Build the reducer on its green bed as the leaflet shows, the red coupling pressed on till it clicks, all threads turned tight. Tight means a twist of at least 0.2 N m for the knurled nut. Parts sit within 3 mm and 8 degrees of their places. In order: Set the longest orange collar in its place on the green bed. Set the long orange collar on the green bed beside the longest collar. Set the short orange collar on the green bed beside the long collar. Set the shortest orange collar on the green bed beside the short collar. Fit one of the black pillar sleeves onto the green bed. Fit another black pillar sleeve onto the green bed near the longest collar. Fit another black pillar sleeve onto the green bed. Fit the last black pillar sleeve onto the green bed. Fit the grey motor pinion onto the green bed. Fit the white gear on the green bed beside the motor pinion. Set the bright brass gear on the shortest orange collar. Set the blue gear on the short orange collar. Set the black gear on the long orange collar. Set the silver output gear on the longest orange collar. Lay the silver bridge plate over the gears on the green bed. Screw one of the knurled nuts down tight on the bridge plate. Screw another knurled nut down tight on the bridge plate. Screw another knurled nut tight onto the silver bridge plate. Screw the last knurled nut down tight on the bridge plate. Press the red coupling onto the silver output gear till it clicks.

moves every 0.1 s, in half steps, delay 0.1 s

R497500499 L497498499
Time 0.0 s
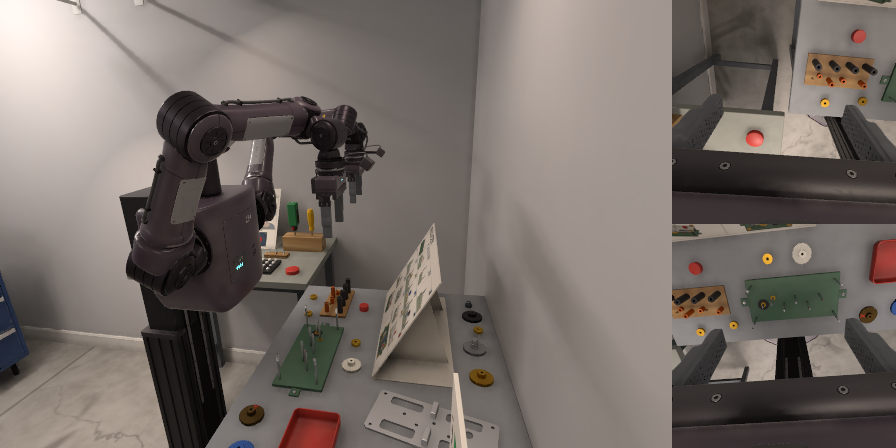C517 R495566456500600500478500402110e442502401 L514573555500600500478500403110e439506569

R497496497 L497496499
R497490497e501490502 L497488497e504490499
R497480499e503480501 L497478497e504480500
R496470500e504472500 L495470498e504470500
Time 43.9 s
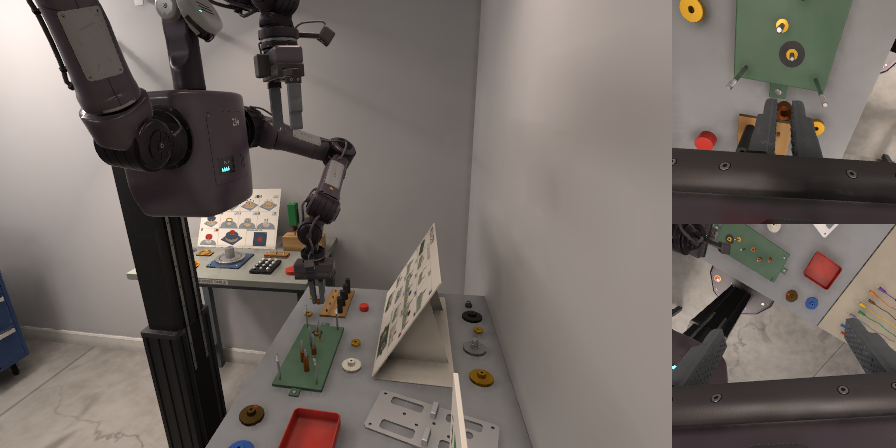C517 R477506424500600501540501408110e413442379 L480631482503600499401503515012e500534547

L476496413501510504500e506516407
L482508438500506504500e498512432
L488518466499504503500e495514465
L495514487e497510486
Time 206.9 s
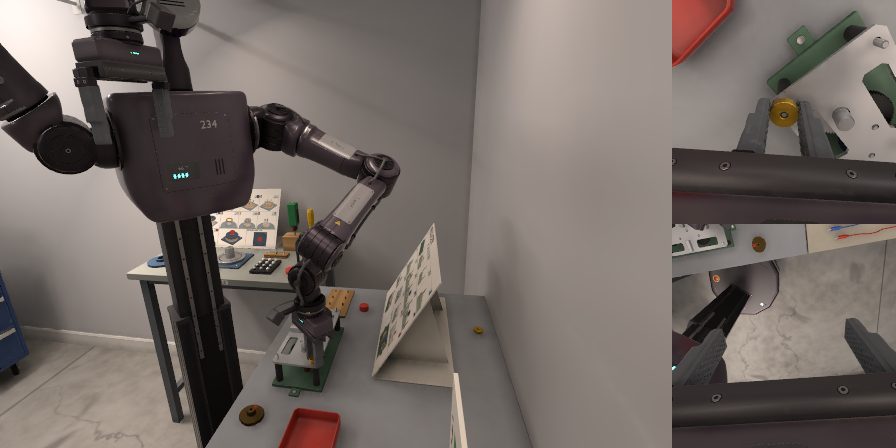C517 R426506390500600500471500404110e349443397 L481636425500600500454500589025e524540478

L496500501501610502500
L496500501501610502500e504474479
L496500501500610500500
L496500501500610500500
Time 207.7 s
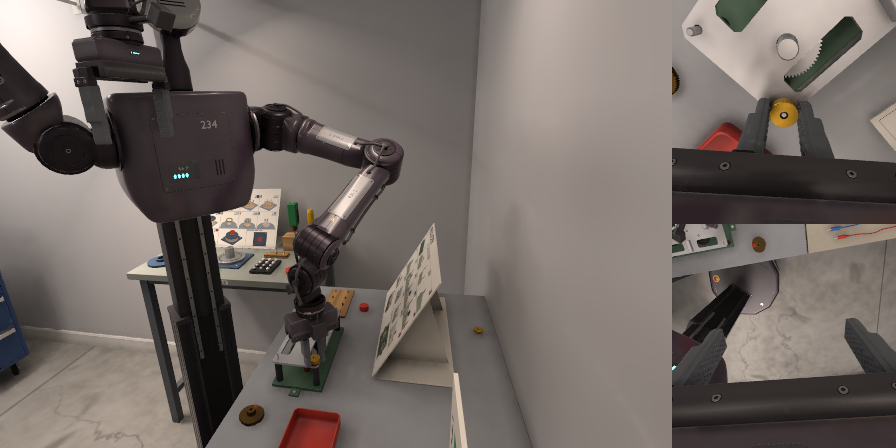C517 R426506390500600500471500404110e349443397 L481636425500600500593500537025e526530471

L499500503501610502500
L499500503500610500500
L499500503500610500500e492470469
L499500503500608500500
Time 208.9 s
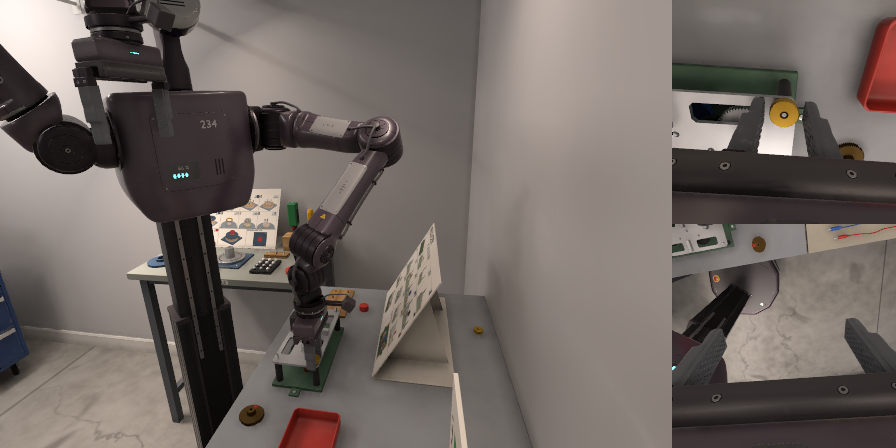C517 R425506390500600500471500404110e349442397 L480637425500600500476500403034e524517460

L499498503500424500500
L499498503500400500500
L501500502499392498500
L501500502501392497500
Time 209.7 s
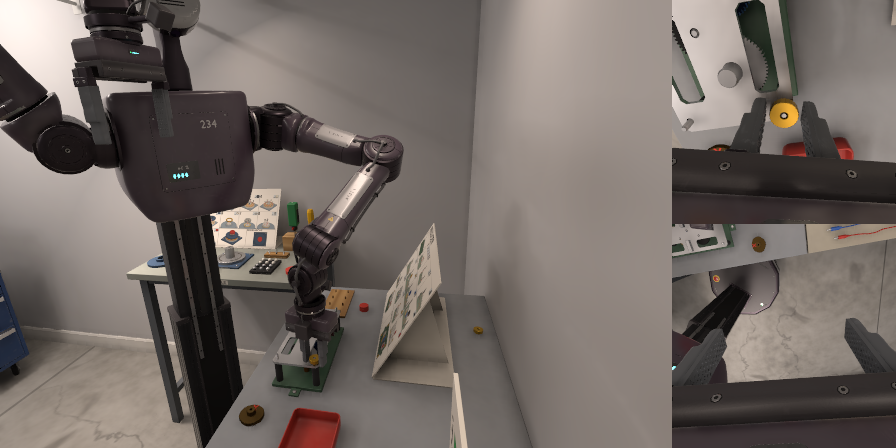C517 R425506389500600500471500404110e349442397 L481636425500600500593500464032e526528469

L499500503499392498500
L499498503499392498500e496520512
L498498501500390500500
L498500501500390500500
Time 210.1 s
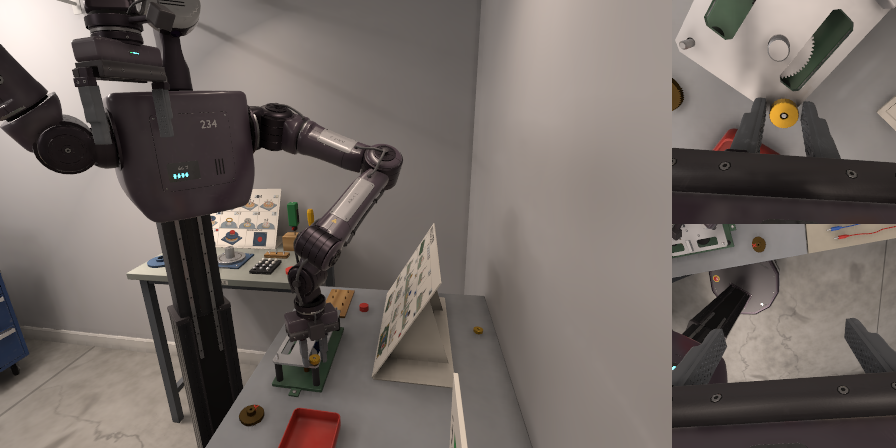C517 R425506390500600500471500404110e349442397 L481636425500600500589500545032e525533474

L499500503499392498500
L499498503499392498500
L498498501500390500500e495518509
L498500501500390500500
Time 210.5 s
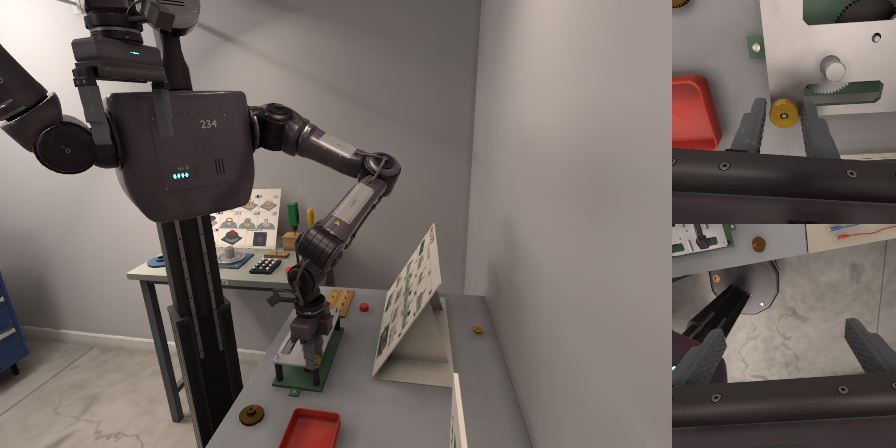C517 R425506389500600500471500404110e349442397 L481636425500600500526500596032e524539478

L498500501500390500500
L499500503500392500500
L498498501500392500500
L498498501500390500500
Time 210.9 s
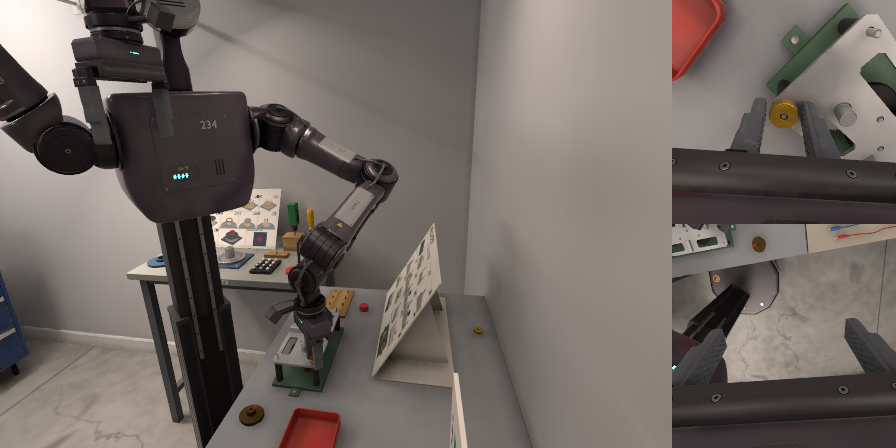C517 R425506389500600500471500404110e349443397 L481637425500600500446500584032e523543481

L499500503500390500500e491514506
L499500503502394499487
L498498501499414498500e497504499
L496500501500438500500e502494495
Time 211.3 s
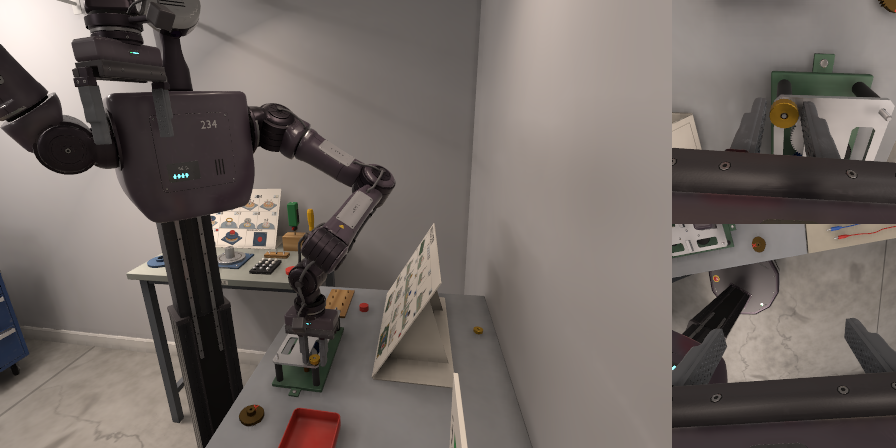C517 R425506390500600500471500404110e349443397 L481637425500600500402500519032e521547483

L500498500500466500500
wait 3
L496498501500500500493
L496498501500500500504
hold
hold
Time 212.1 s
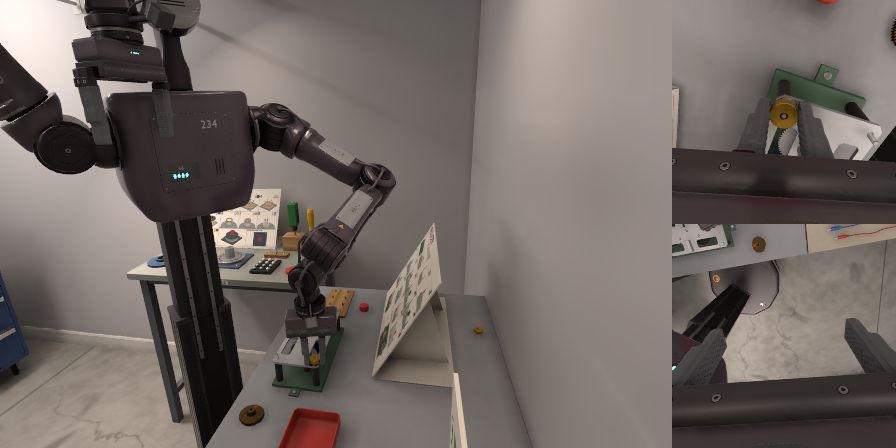C517 R426506390500600500471500404110e349442397 L481636425500600500400500498025e521546483

L498498501500526500490
L498498501500556500500
L498498501500580500500
L498498501500600500500e508480484
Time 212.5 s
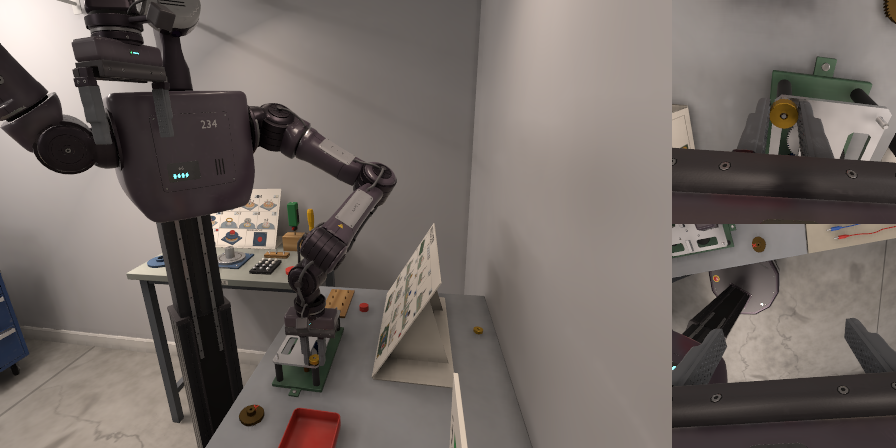C517 R426506390500600500471500404110e349442397 L481636425500600500402500519025e522545482

L498498501500608500500
L498498501500608500500
L498498501500608500500
L498498501501610502500e506476483
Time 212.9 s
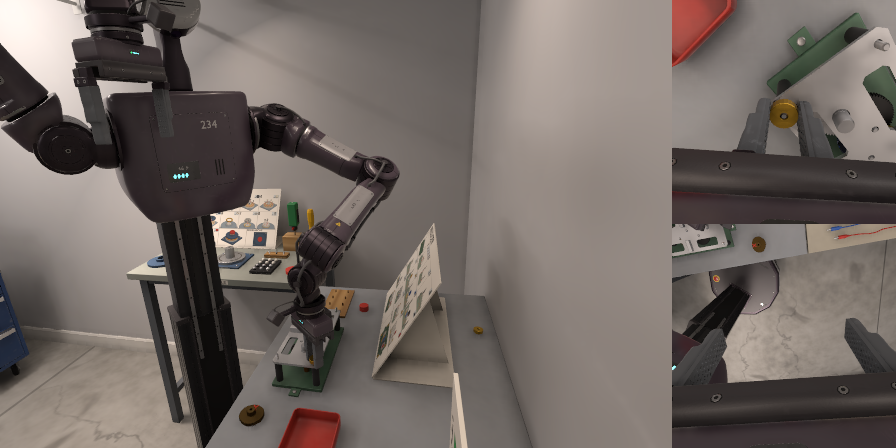C517 R426506390500600500471500404110e349443397 L481637425500600500453500588024e523541479

L498498501501610502500
L498498501500610500500
L498498501500610500500
L498498501500610500500e504474477
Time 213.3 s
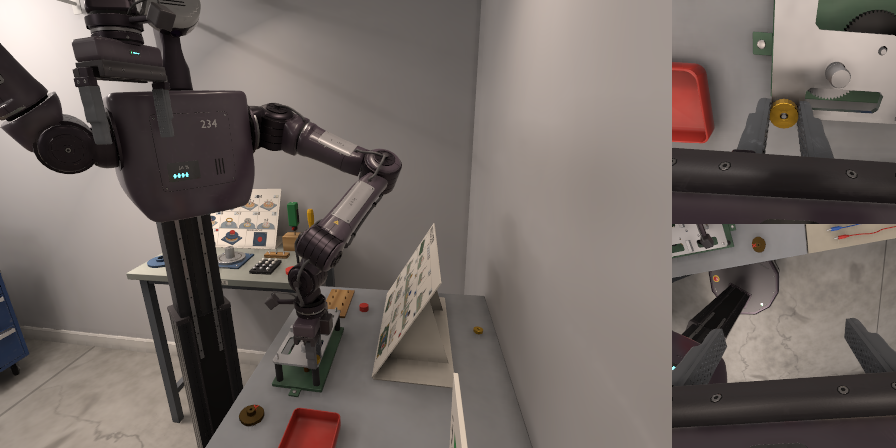C517 R426506390500600500471500404110e349442397 L481637425500600500524500597024e525537476

L498498501500608500500
L498498501500608500500
L498498501500610500500
L498498501500612500500e501470476
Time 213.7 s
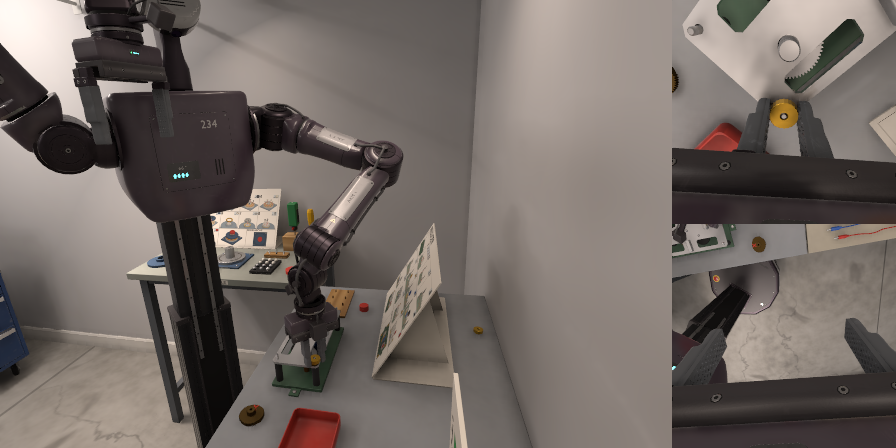C517 R426506390500600500471500404110e349442397 L481637425500600500592500539024e525531472

L498498501500612500500
L498498501500470500500
hold
hold
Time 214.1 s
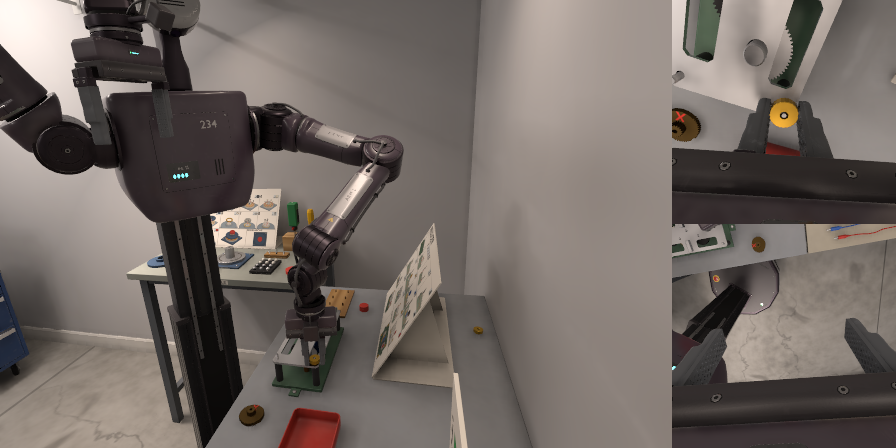C517 R426506389500600500471500404110e349442397 L481637425500600500599500514024e526528469

hold
hold
L499498503500516500500
L499498503500530500500
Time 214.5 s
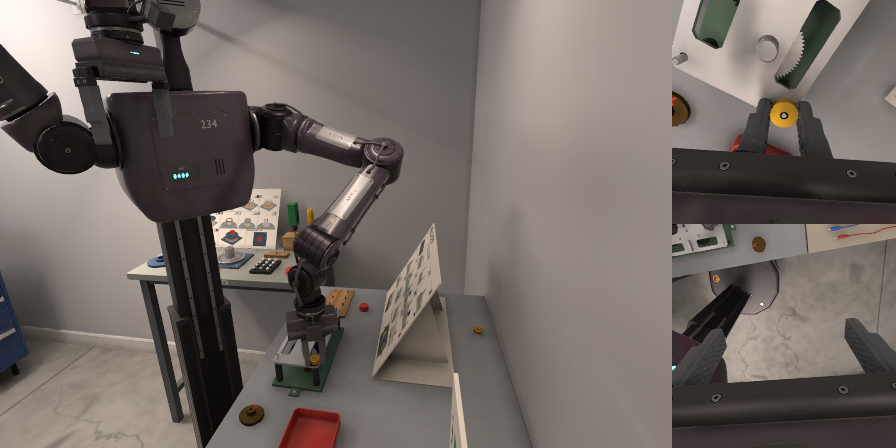C517 R426506390500600500471500404110e348442397 L481637425500600500598500521024e526529470

L498498501500522500500
hold
hold
hold
L498498501500502500511
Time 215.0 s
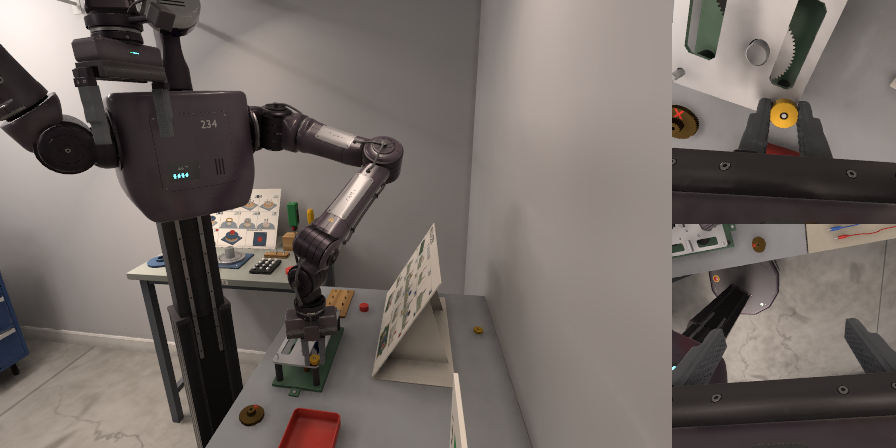C517 R426506390500600500471500404110e349442397 L481637425500600500600500507023e525529470

hold
hold
hold
L499500503
hold
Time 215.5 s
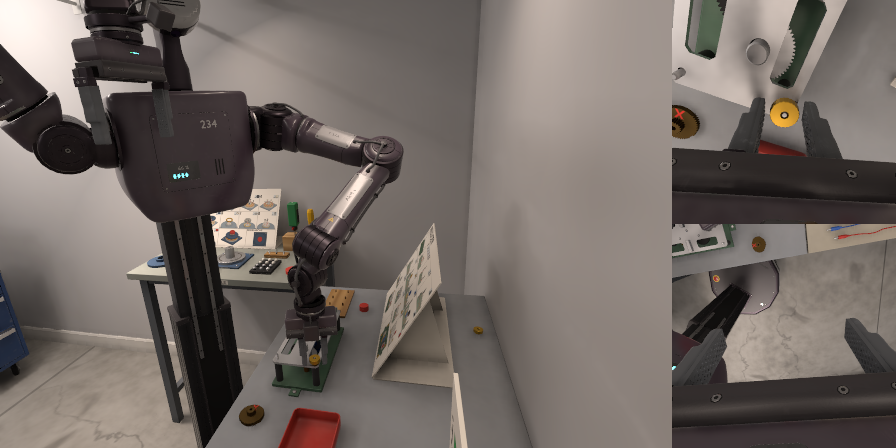C517 R425506389500600500471500404110e349442397 L481636425500600500600500506034e525529470

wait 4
L499498503
hold
hold
L501500502500500500480
hold
L498498501498512501500
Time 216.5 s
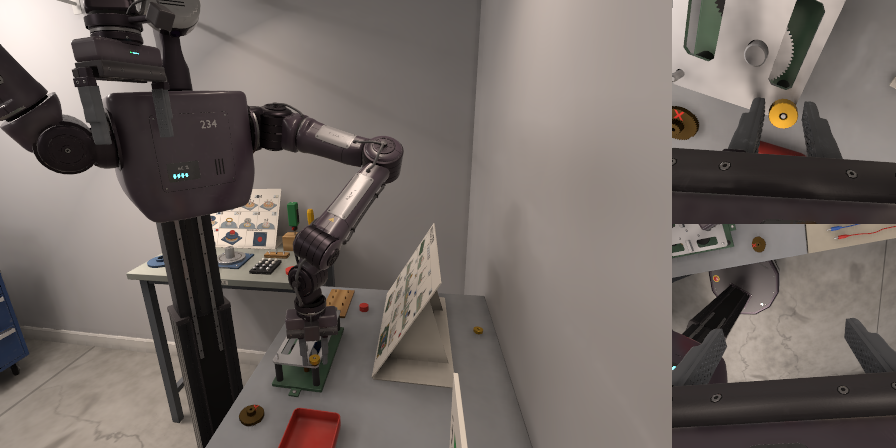C517 R425506389500600500471500404110e349442397 L481637425500600500600500506034e526529470

L498498501498526501500
L501498502499532498500
L499498503499530498500
L499498503500520500500
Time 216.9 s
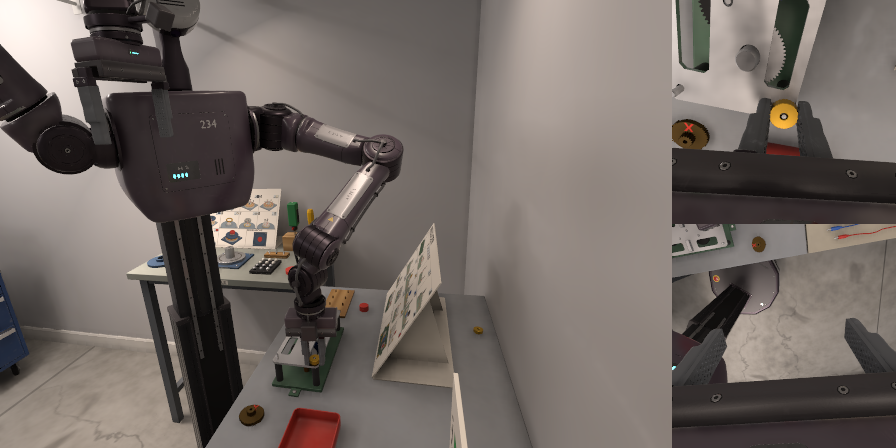C517 R425506389500600500471500404110e349442397 L481637425500600500599500489023e526528469

hold
hold
L499498503500504500511
hold
L499498503500502500500
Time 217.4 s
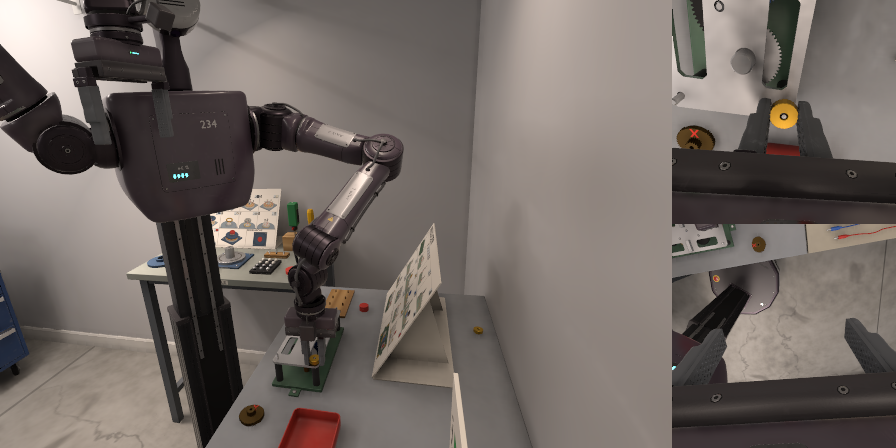C517 R425506389500600500471500404110e349442397 L481637425500600500599500484023e526527469

hold
hold
hold
L500480500
L503458501500498500500
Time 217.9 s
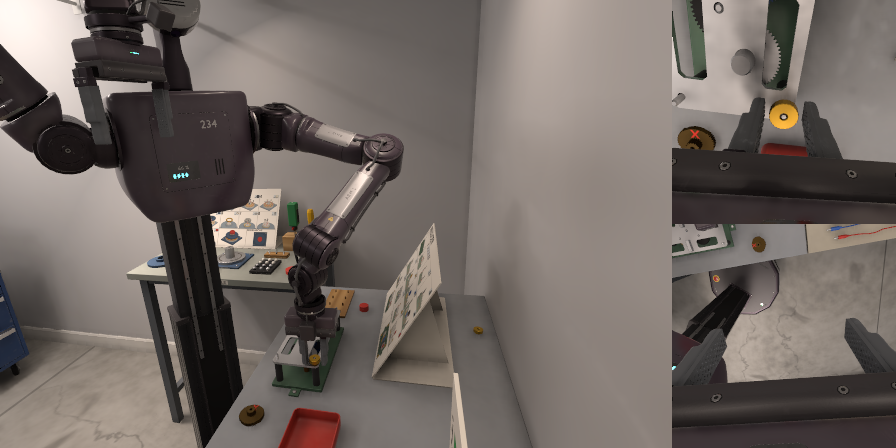C517 R425506390500600500471500404110e349442397 L481637425500600500599500483034e526527469

L512448504500488500500
L525446507500480500537
L537444511497472499500
L542444513497466499500
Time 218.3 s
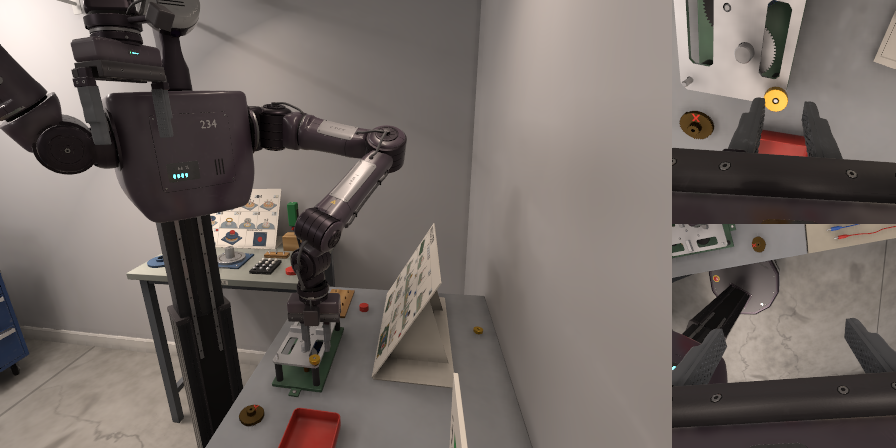C517 R425506389500600500471500404110e349442397 L484626426500600500600500491034e529522473

L545446514500464500500
L546448514500462500500
L548450513499462498500
L548450513499464498500
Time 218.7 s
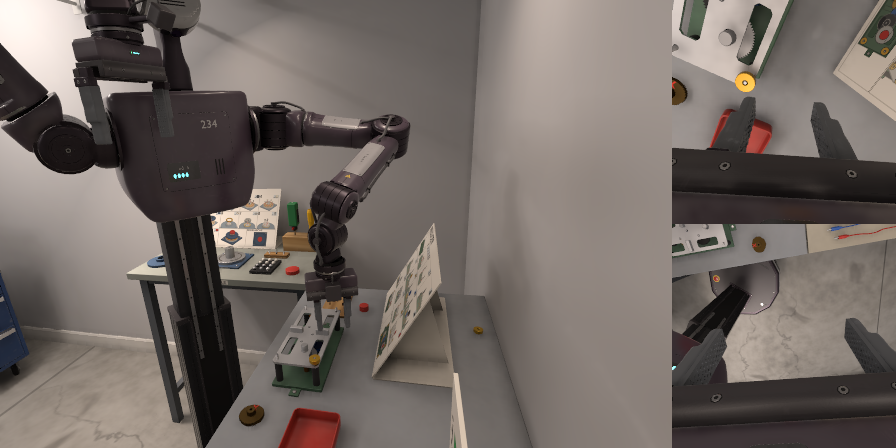C517 R426506390500600500471500404110e349442397 L494614428500600498598500518058e532516485

L549450515497464499500
L552450518499464498500e505470545
L558450520499464498500
L560450521499464498500e498470542
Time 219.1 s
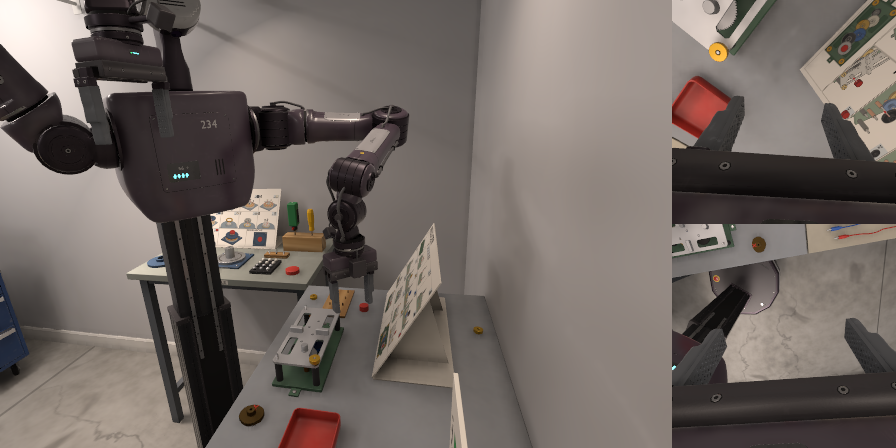C517 R426506390500600500471500404110e349443397 L506603431502600497589499545071e534510496

L565448523499464498500e496466543
L570448524499464496500e494464543
L574448528500464496500e492466540
L579446531500464496500e491472536
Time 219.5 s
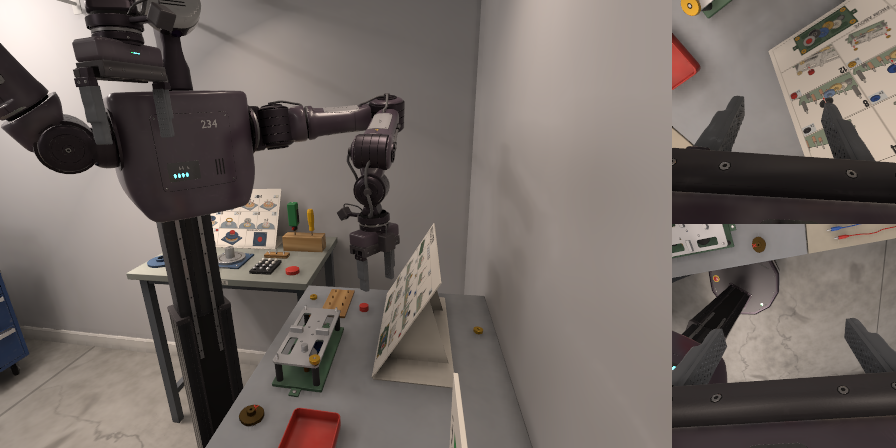C517 R426506390500600500471500404110e349443397 L521592436504600497573499568071e533503507

L580450532499464496500e490480534
L583454533499464498500e491486532
L584456533497464497500e490490530
L584460533494464496500
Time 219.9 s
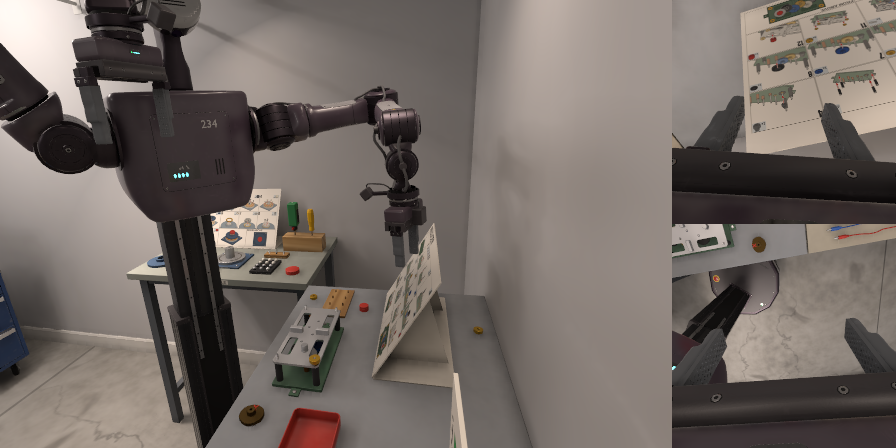C517 R426506390500600500471500404110e349442397 L539581443507600498551498586071e530498516

L583464535492464497500
L583470533492466497500
L571482532493466499500
L558494526495466498500
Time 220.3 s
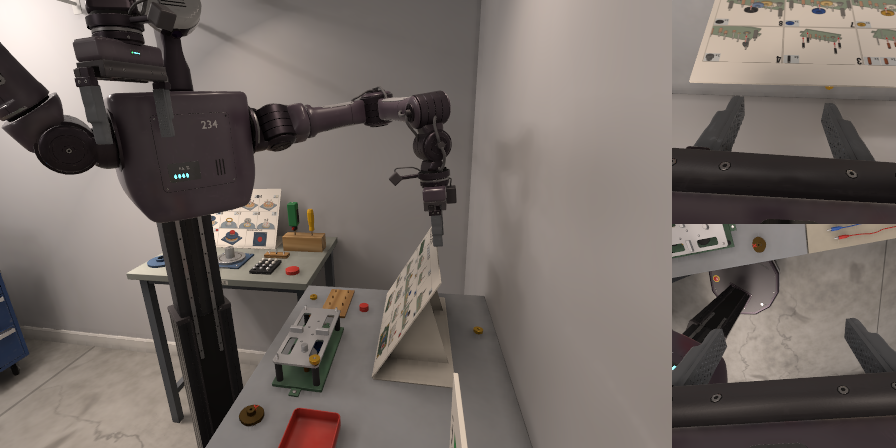C517 R426506390500600500471500404110e349443397 L559574450509599494526503597071e528499523

L546504522497464499500
L536510520497464499500
L530516520497464499500
L526518522498464501500
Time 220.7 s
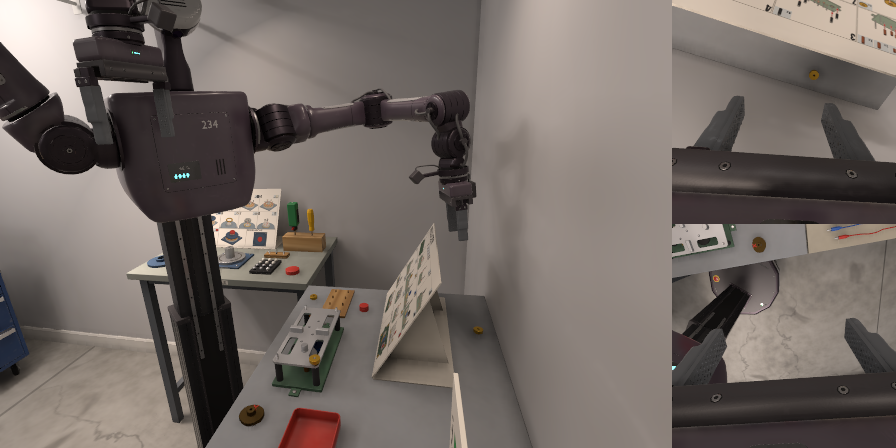C517 R426506390500600500471500404110e349443397 L570575456511599494499506600071e528500524

L523520521498464501500e503492490
L518522519498464501500e504496490
L517522515498464501500
L514526518499464503500
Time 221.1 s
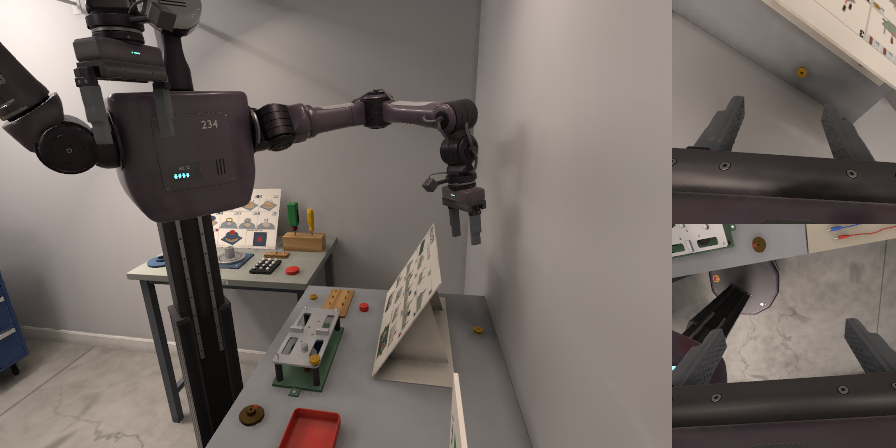C517 R426506390500600500471500404110e348442397 L576579460511599495475507596071e528500524

L515526516499464503500
L512526514499464503500
L510528515499464503500
L510530515499464503500
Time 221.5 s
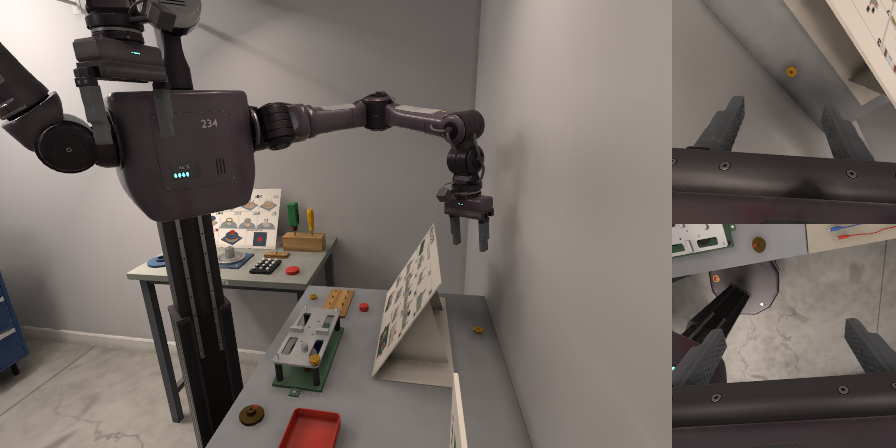C517 R426506390500600500471500404110e348442396 L580586463510599498446507584071e529502522

L510532515499464503500
L510534513498464501500
L510536515498464501500
L510540515497464503500
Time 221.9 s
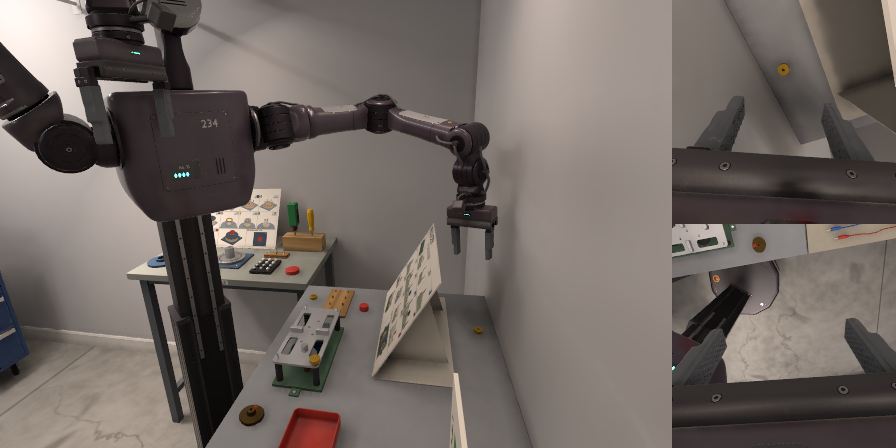C517 R426506390500600500471500404110e348442396 L583594466508600499424507565071e530503520

L510548515497464503500
L510556513496464501500
L510568513498464501500
L510582513498468501500
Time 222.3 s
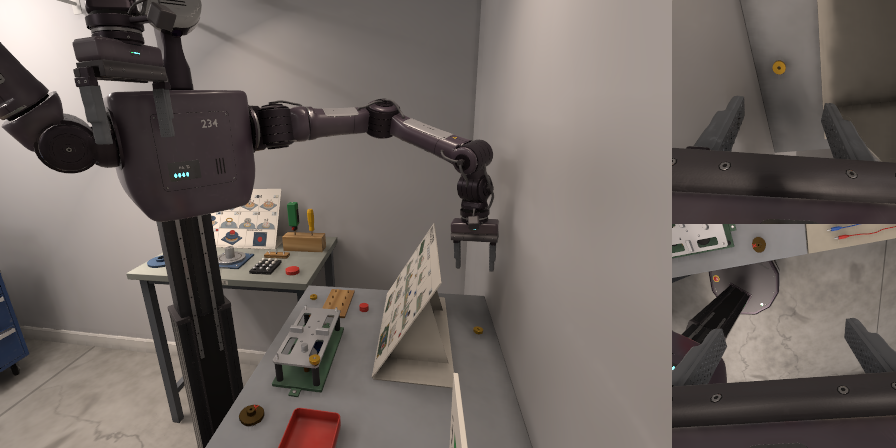C517 R426506390500600500471500404110e348442396 L586603469506600499411506544071e531507516

L506594510497476499500
L502600506497486499500
L499600503
L496596501e499554444
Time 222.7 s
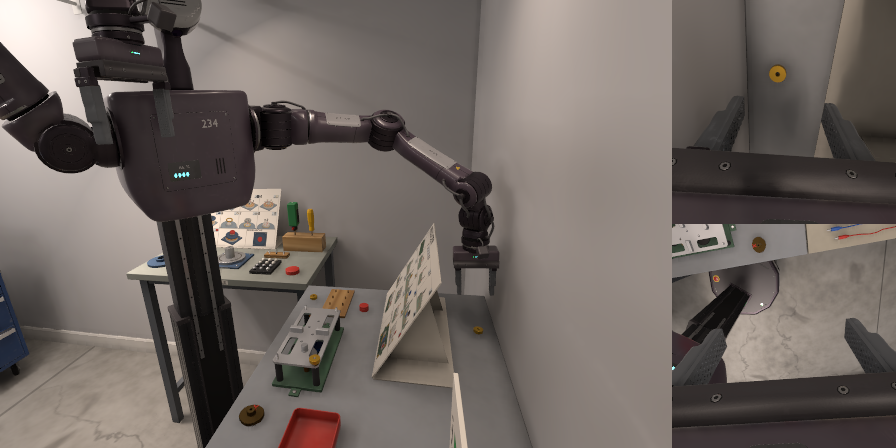C517 R426506390500600500471500404110e348442396 L589626472506600499403506523071e532515508

L496578500
L497554499
L496526501
hold
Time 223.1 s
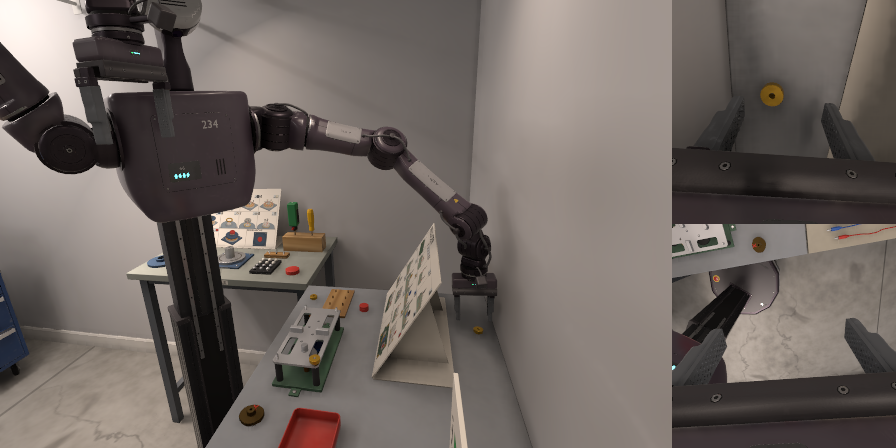C517 R426506390500600500471500404110e348443397 L589644471505600499403506523071e531526499

hold
hold
hold
hold
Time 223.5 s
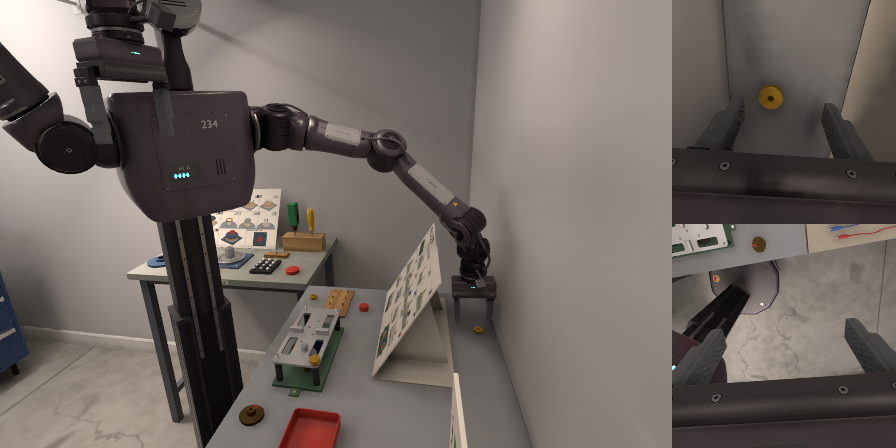C517 R426506390500600500471500404110e348443397 L589645472506600498403506523071e531526498

L496496500
L496494500
hold
hold
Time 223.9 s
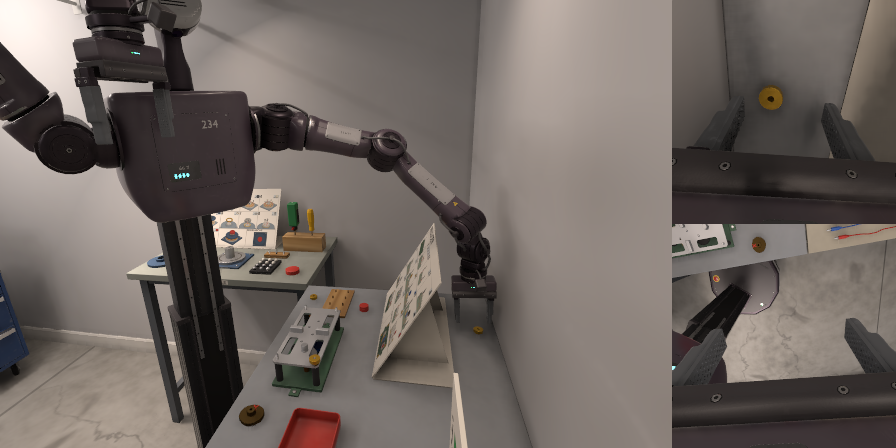C517 R426506390500600500471500404110e348443397 L589645471506600498403506523071e531526498

hold
L495516504
L495532504
L494534502500498500500
L496526501
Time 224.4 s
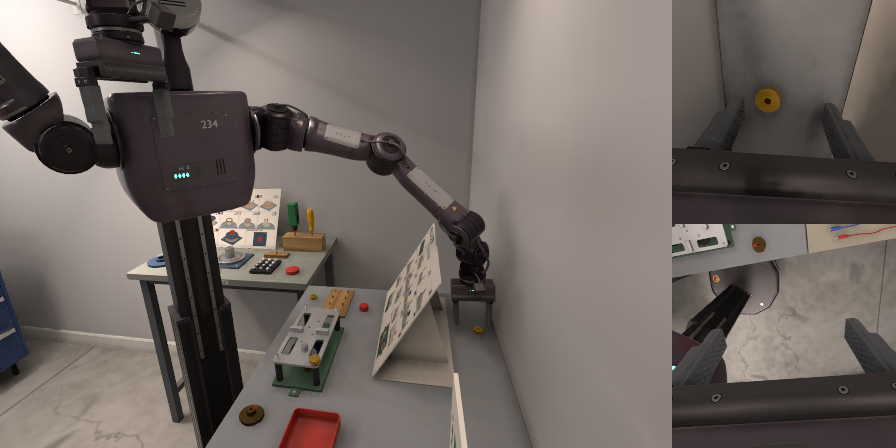C517 R426506390500600500471500404110e348443397 L588647472506600499403506523071e530529497

L496514501
hold
hold
L496496501500500500460
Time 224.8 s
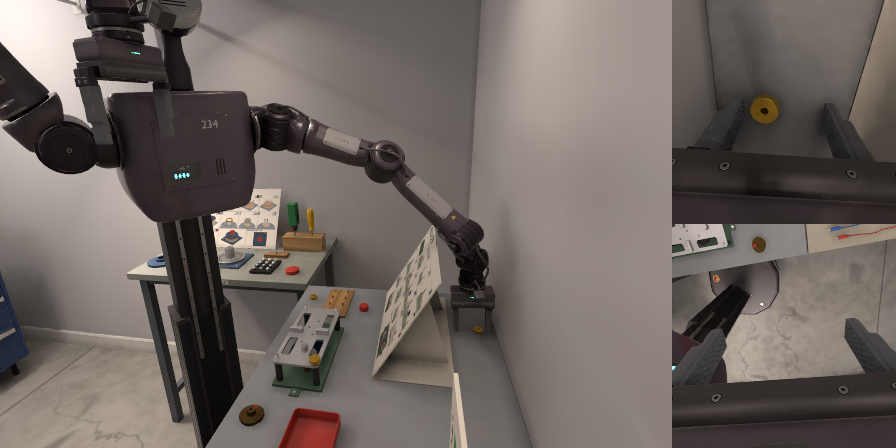C517 R426506390500600500471500404110e348443397 L588653472506600499403506522071e529533494

L498496501500500500460
L498496501500500500460
L496496500499500498460
L496498500499500498460
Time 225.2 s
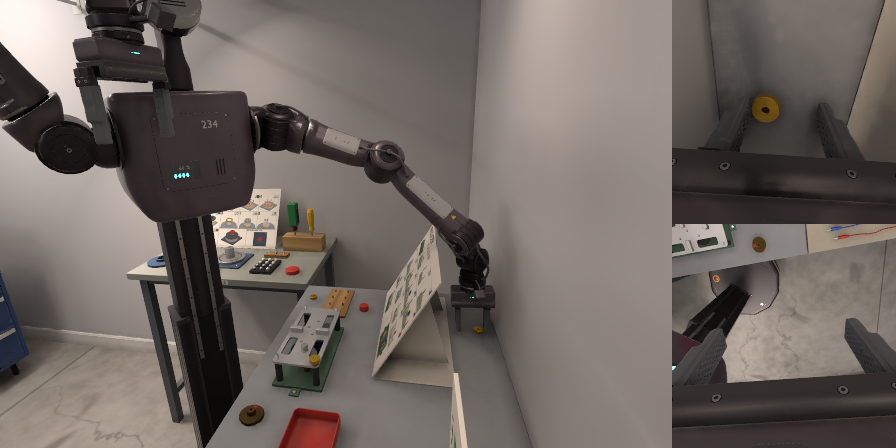C517 R426506390500600500471500404110e348443397 L589652472505600499403506522053e529533494

L496496501502500499462
hold
hold
hold
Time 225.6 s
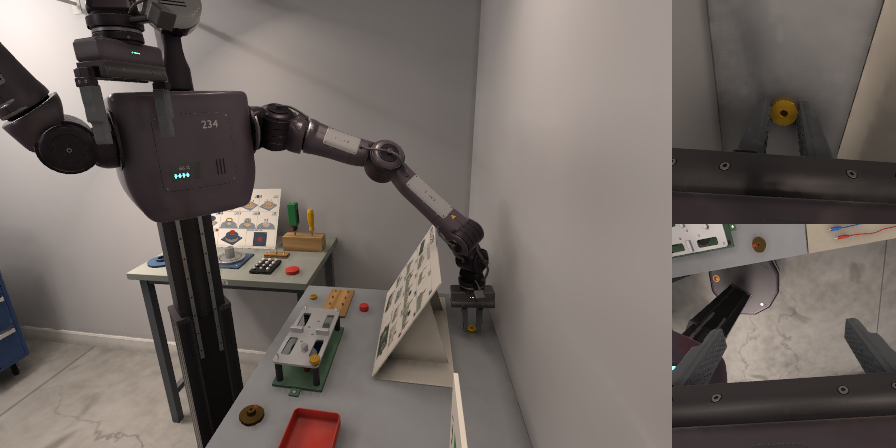C517 R426506390500600500471500404110e348443397 L588652472506600499403506522023e529533494

hold
L496464501
L496428501
L496404501
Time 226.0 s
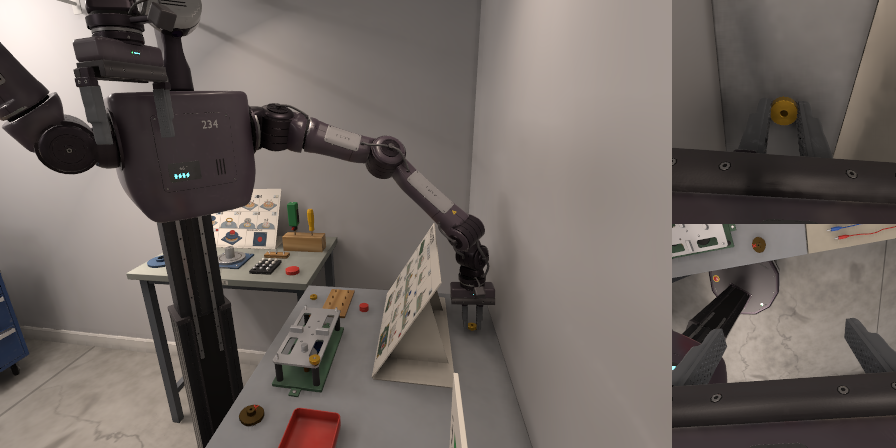C517 R426506389500600500471500404110e348443397 L588647472506600499403506522023e530530496

L494394502
L496390501e504436542
L496392500
L492392497
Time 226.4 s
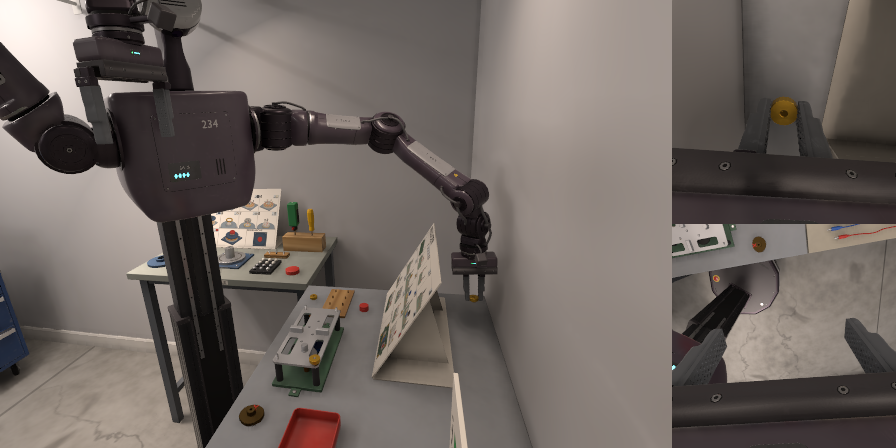C517 R426506390500600500471500404110e348443397 L588625472507600499403507522023e532515508

L489394494
L483394490
L477396486498500501500
L465402477
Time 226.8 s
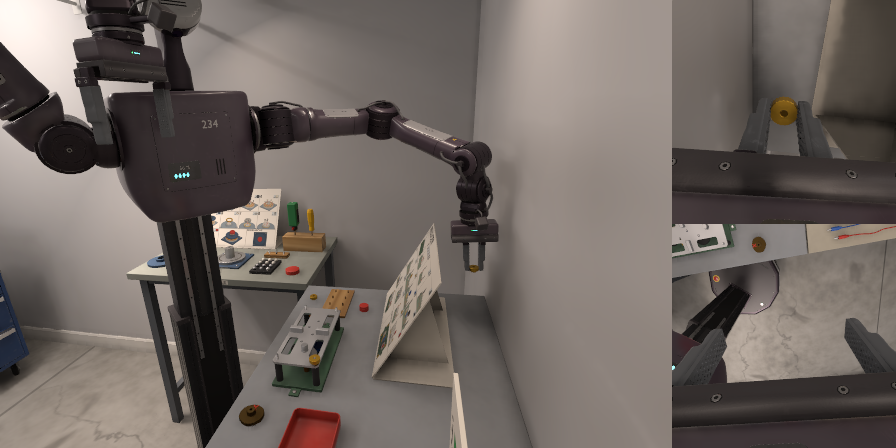C517 R426506390500600500471500404110e348443397 L586604471506600499403506522023e530507518

L453408469500498500500
L443418460
L434430453499498498500e497478499
L423446447499496498500e500470494
